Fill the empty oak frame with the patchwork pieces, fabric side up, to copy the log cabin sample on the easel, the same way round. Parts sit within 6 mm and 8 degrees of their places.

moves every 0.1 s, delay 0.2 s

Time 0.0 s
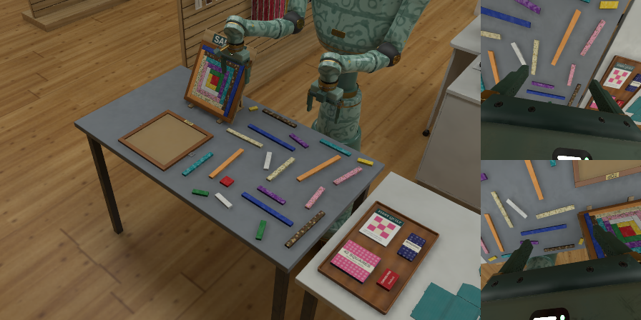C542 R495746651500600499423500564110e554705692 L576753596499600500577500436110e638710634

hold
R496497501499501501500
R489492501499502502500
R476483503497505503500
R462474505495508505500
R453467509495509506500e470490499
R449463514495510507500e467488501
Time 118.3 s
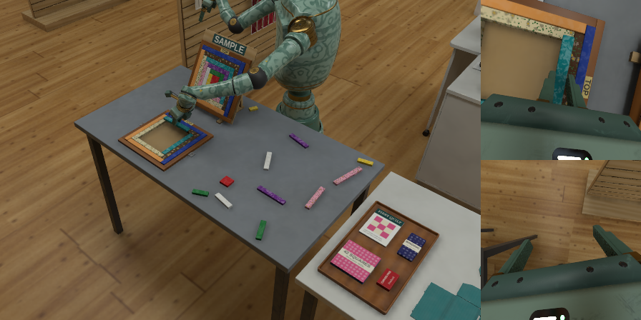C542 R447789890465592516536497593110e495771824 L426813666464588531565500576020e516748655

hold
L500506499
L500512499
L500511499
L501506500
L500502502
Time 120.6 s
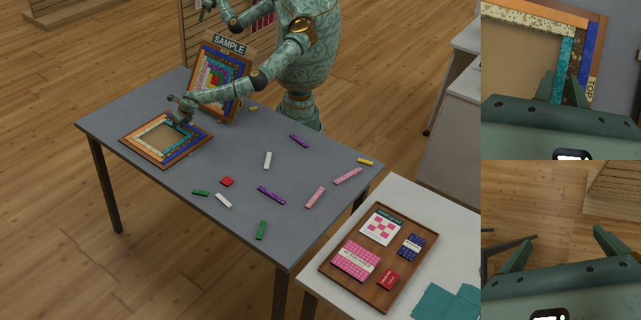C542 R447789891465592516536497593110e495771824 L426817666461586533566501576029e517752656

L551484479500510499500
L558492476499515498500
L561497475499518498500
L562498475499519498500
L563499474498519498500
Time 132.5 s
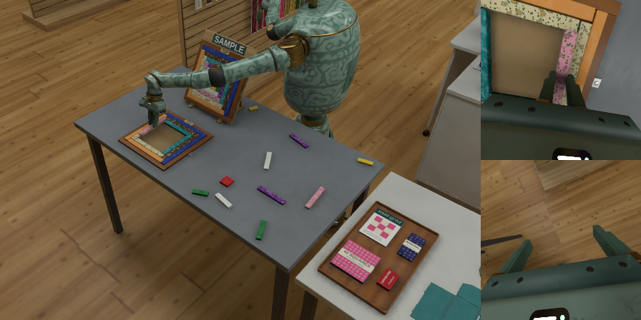C542 R537789887478592531578497563110e546771805 L400814661485598484425499566020e477744652

L500506500
L500502498
L499500497
L499501498499500501500
L499503500497500502500
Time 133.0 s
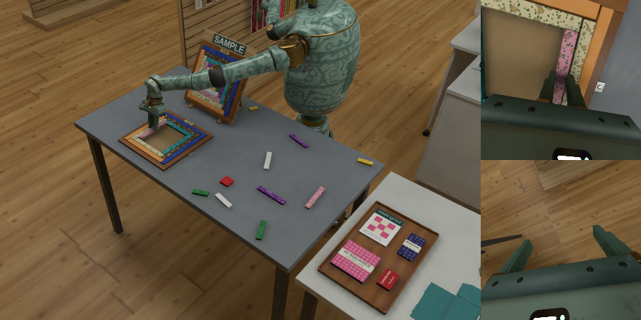C542 R537789887478592531578497563110e546771805 L400819660485598484425499566020e477747655

L498503502497500502500
L497501503
L499500502
L502500500500500501510
L502500500500500501509
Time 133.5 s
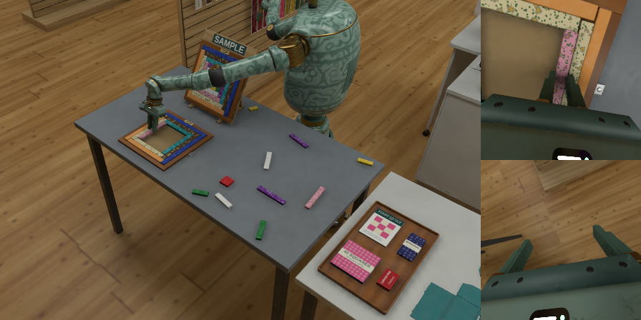C542 R537789887478592531578497563110e546771805 L399820661483597481425500566020e477747658

hold
hold
hold
hold
L502492499
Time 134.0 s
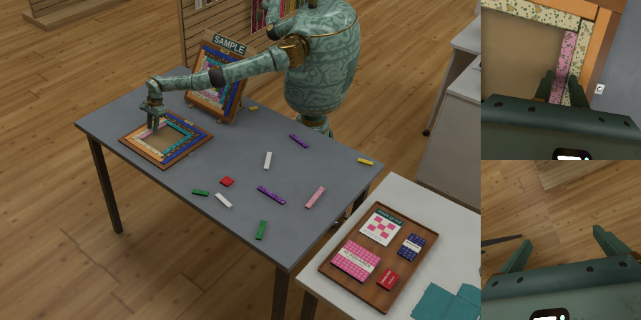C542 R537789887478592531578497563110e546771805 L399820661482597481425499566029e477747656

L505483498500499500500e500488481
L516478489500496500500e505482461
L531478481500493500509
L544483474499485500500
L552490469498476500500
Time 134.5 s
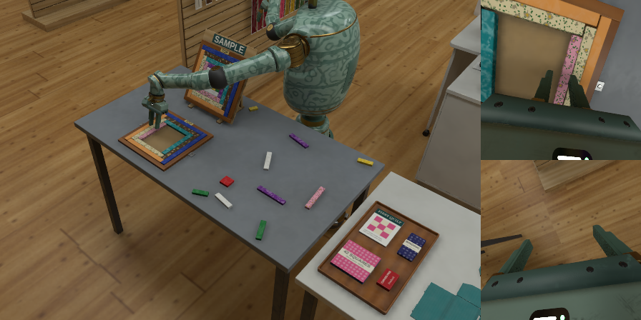C542 R537790887478592531578497563110e545771805 L404813658483596480422499563029e478743646

L555495467498471500500
L556498467498469500500
L556500467498468499500
L556500467497468499500
L555500467497468499500
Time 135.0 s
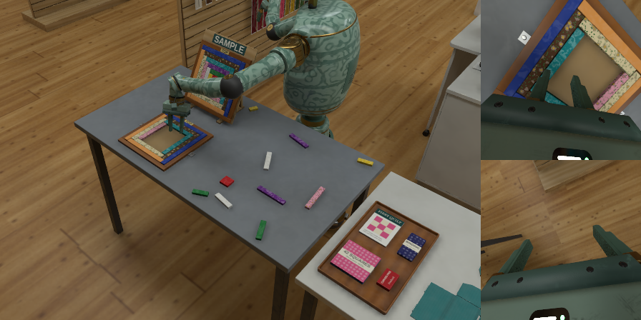C542 R537789887478592531578497563110e545771805 L432809641492595471402498520038e491736619

L556500467498467499500
L556500467498468498500
L556500467497468498500
L556500467497468498500
L555499467498468497500e539490480
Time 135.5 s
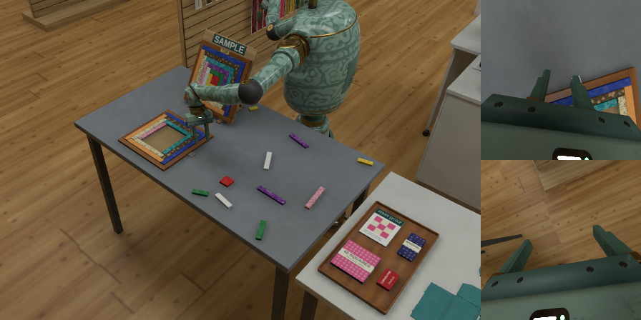C542 R537789887478592531578497563110e545771805 L462809623512594468408499461038e509731603

L555499468499468497500e541491483
L555500468499468497500e542490486
L555500468499468497500e543487489
L554500468499469497500e544487492
L553499468499469497500e544487495
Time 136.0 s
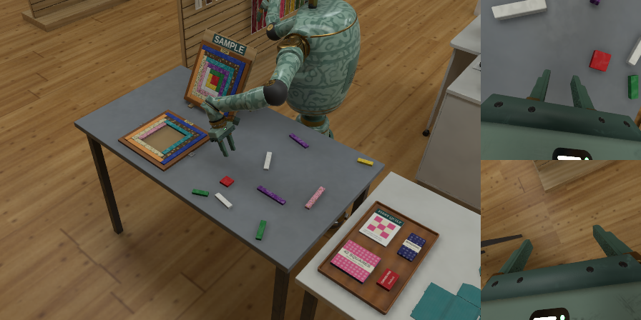C542 R537789887478592531578497563110e546771805 L492809606532592479446500416038e531725593

L553499469499469497500e542488498
L552499469499470497500e540490500
L553499469500471498500e540490503
L552499469500471498500e537491505
L551499470500471497500e531496505
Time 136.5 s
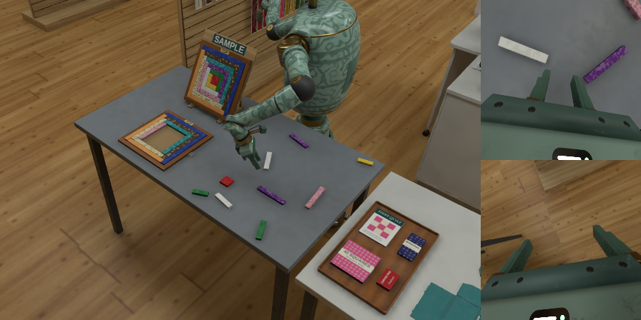C542 R537789887478592531578497563110e546771805 L524809587543590503507500400038e559718591

L551500470501470497500e527499505
L551500470501471498500e524502505
L551500470501471498500e520505505
L550500471501472498500e516510504
L548502472501475499500
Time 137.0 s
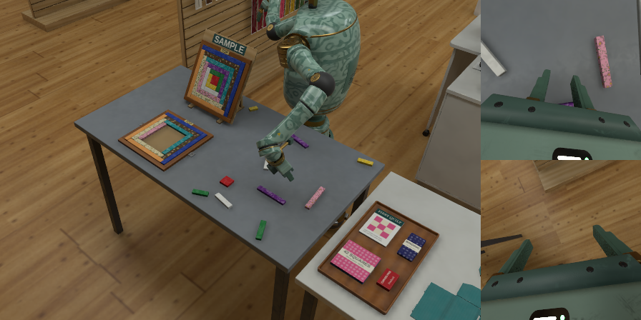C542 R537789887478592531578497563110e546771805 L552809570538588529560500420038e574718594

L544505475501480499500
L533508481500488499500
L519510488500496499500
L509507494
hold
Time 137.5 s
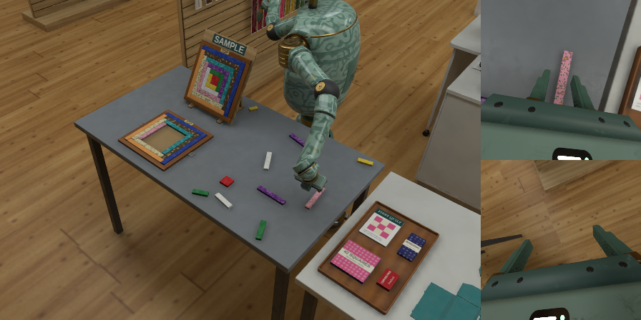C542 R537789887478592531578497563110e545771805 L572812559528587541582501443038e577726595

hold
hold
hold
hold
L499500500
L498500499
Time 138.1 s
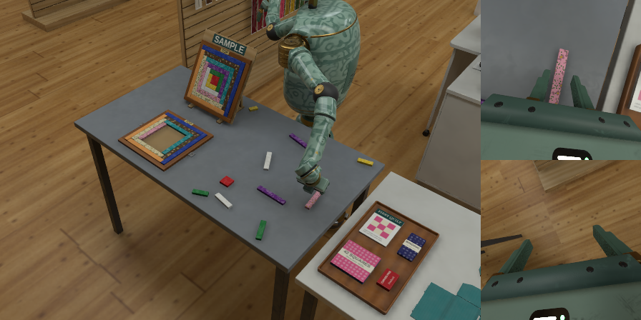C542 R537789887478592531578497563110e545771805 L573813558529587541582500442038e576729595

hold
L500500500
hold
hold
L500504500
L500509500e502512501
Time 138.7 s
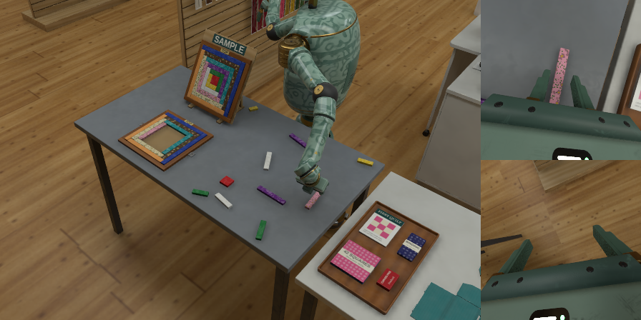C542 R537789887478592531578497563110e545771805 L572814558529587541581500442038e576729594

L501513500e503517502
L501516500e500518501
L500515500
L500511500
L500507500
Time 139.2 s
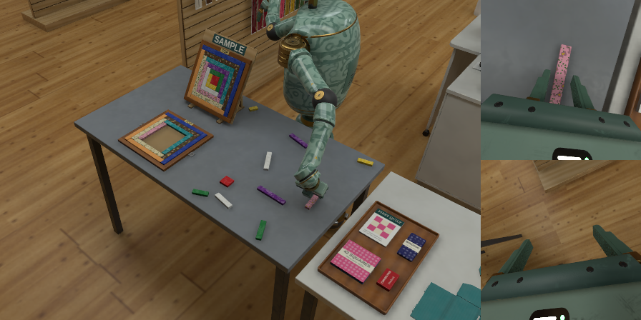C542 R537789887478592531578497563110e546771805 L572821558529587541582501442038e576737595

hold
L501501500
L501500500500500500473
hold
hold
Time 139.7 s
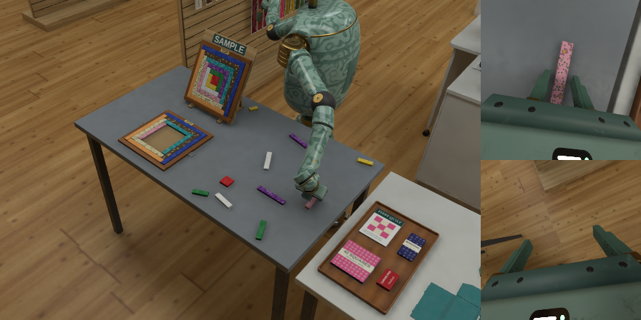C542 R537789887478592531578497563110e546771805 L572823558529587541581500442038e575738595

L500500500
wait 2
L500492500
L498484500
L488476503500499500500
L475471506500498500500
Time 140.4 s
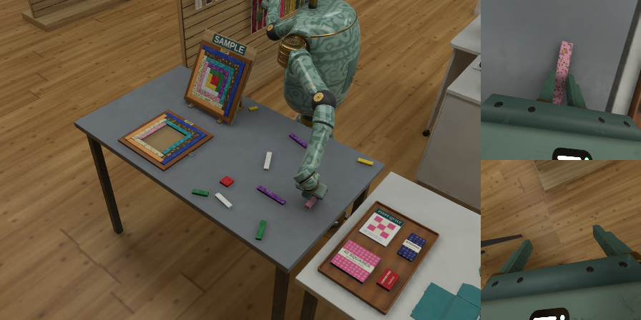C542 R537789887478592531578497563110e546771805 L572820558529587541581500442020e576737595

L458476509500494500500
L445486512500489501500
L439494515500486501500e478494494
L438498517500485500500e482505496
L437499518500484501500e484512496
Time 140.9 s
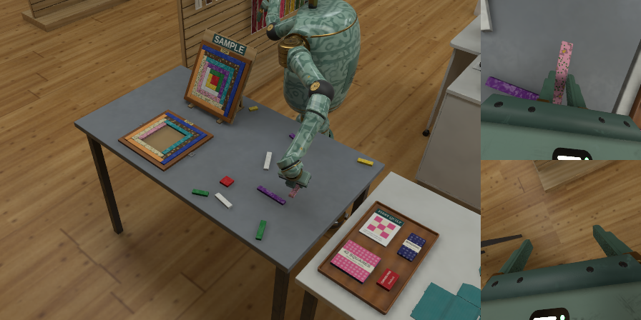C542 R537789887478592531578497563110e546771805 L552809562524587543588500452020e572726593

L438500519500484501500e484513497
L439500519500485501500e483512498
L439500520500485501500e479507498
L440500522500484501500e477502498
L440499523499484501500e475500498
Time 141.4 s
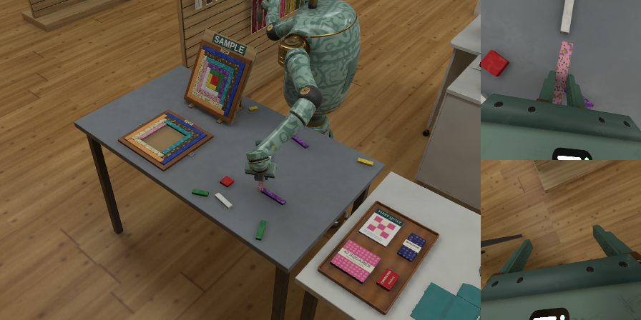C542 R537789887478592531578497563110e545771805 L518809573510587548598500479020e562730591

L441499524499484500500e473500499
L442500525500484500500e473500501
L442500526500485501500e473501502
L443500526499485501500e473501503
L443500527499484501500e471501504
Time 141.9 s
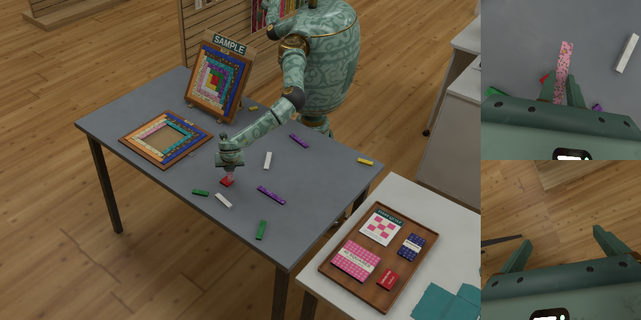C542 R537789887478592531578497563110e546771805 L485809586496587548600499509020e547731591

L444500529499484501500
L445500530499485501500
L445500530499485500500
L445500531499484500500
L446500532499484501500
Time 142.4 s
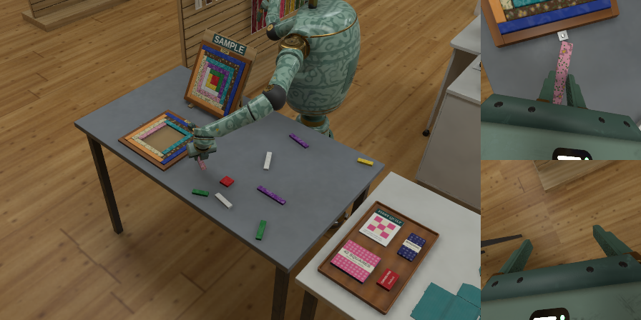C542 R537789887478592531578497563110e546771805 L454809602483588544593500537020e530731594

L447500533499484501500
L448500533499485501500
L448500534499485500500
L449501535499485500500
L454505533499487501500
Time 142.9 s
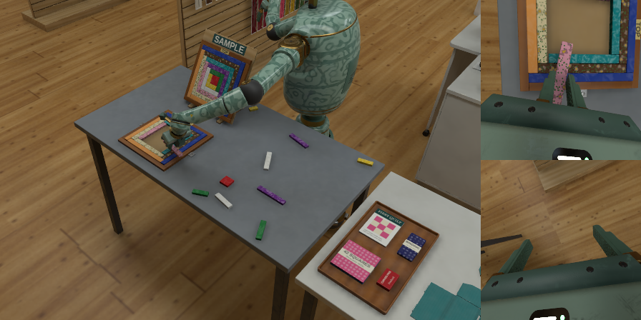C542 R537789887478592531578497563110e546771805 L425809620471588537578499562020e509731603

L461508529499490501500
L473510519499494501500
L485509510e484505519
L494506503
hold
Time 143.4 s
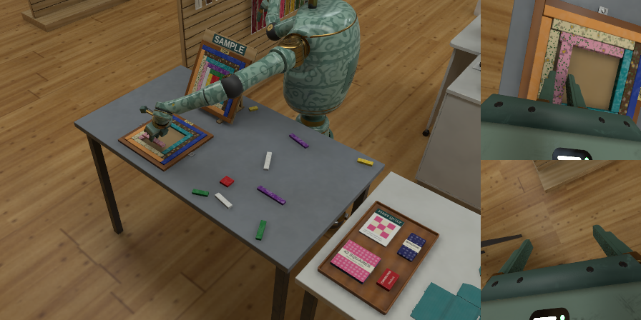C542 R537789887478592531578497563110e546771805 L404813636465588531566499576020e491735619

hold
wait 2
L501499500
hold
L501499500
hold
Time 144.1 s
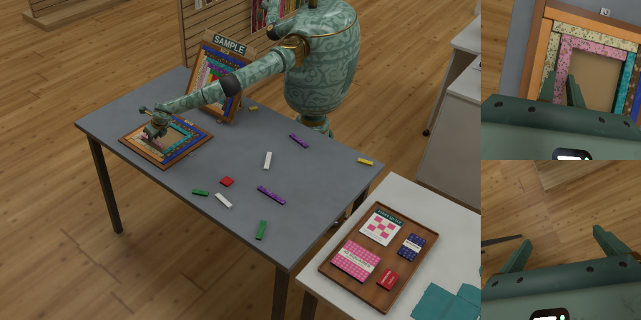C542 R537789887478592531578497563110e546771805 L403813636465588531566500576020e489736622

hold
L501506500
L501511500
L500510500
L500506500
L499502501499500500500e500506501
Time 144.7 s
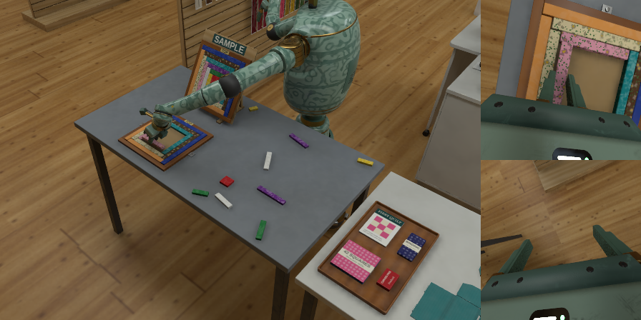C542 R537789887478592531578497563110e546771805 L404817636465588531566500575020e489738623

L498500502500500500500
L499502501501500501500
L500503500502500503500
L500503497502500503500
L499502495502500502500
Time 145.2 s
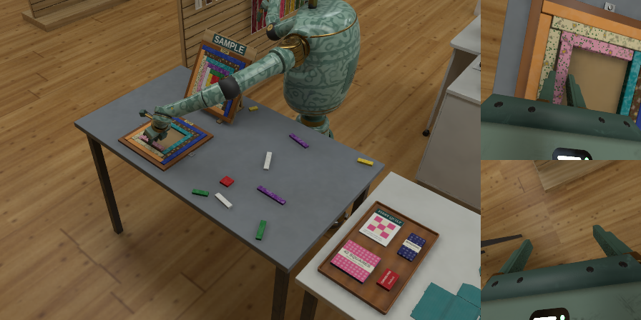C542 R537789887478592531578497563110e545771805 L403818637464588531566500575020e489740624

Le502507500
L501500499500500500510
L502500499500500500509
L501499500
hold
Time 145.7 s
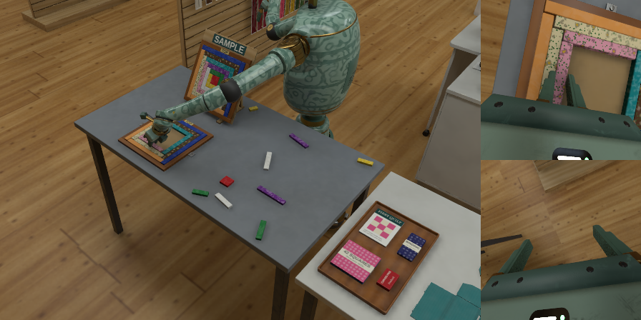C542 R537789887478592531578497563110e546771805 L403819635462586533566500575025e490743623

hold
hold
L501492500
L504485498
L518480490499500499500
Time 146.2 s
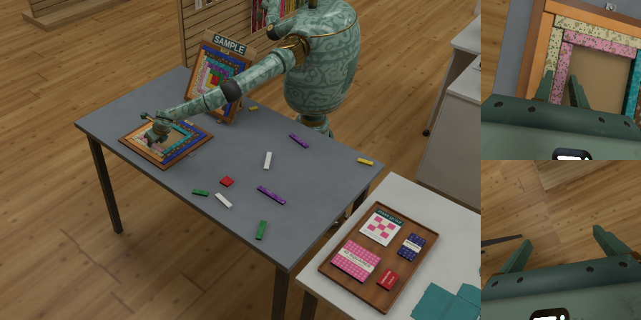C542 R537789887478592531578497563110e546771805 L403819635462586533566500575029e490743623

L533478482498500498509
L545482475497500496500
L552490471496500495500
L555496470496500494500
L556499470496501493500
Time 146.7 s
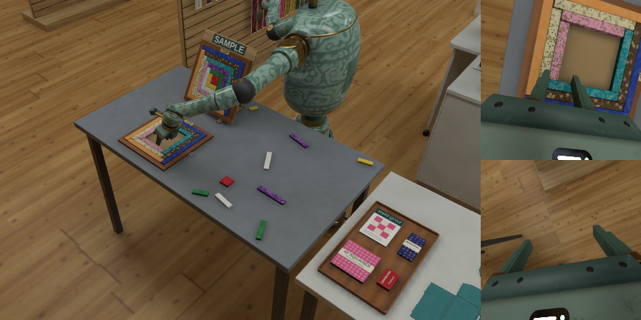C542 R537789887478592531578497563110e546771805 L421809625465589529565501576038e507732604

L557500469495501493500
L557500469495501494500e542490482
L556500469495500494500e541490486
L556500469495500493500e542490489
L556500469495501493500
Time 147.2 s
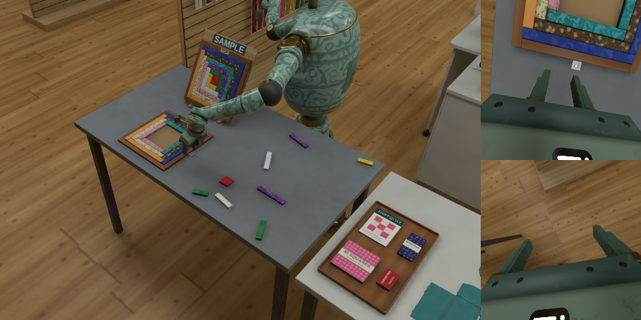C542 R537789887478592531578497563110e546771805 L449809610474594521566501575038e526727595

L556500469496501494500
L557500469496500494500e538486498
L557499469495500493500e538487500
L556499469495500493500e536488502
L556500468495500493500e533490503
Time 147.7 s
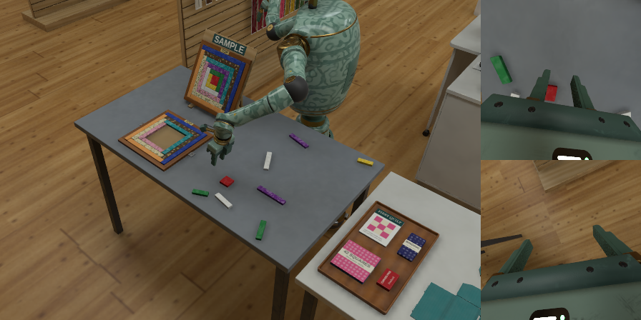C542 R537789887478592531578497563110e545772805 L479809593485598512566501575038e548720591

L555501469495500494500e531490505
L555502469495500494500e530491506
L552505472496500494500e526495506
L544509476496500495500e520499505
L530511483
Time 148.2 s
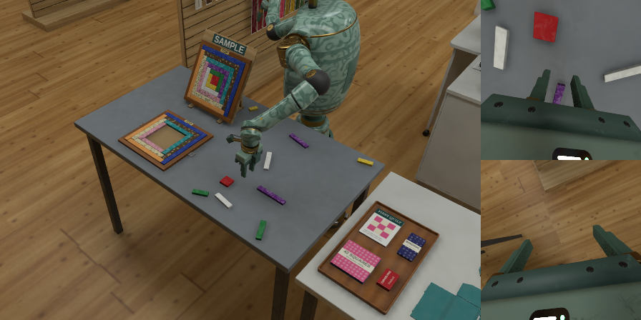C542 R537789887478592531578497563110e546771805 L509810576496600503566501575038e567714593

L516510491
L507505496
L502501499
hold
hold
